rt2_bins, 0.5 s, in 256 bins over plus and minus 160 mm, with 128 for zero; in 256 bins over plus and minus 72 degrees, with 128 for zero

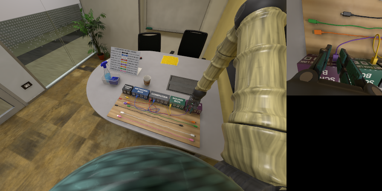R 584 -490 103, 1 0 -100, 64 77 0, 27. Camera 127 -12 887, 65 -10 -75, -15 -99 0

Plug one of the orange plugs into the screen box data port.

0 102 122 131 128 127 72 187
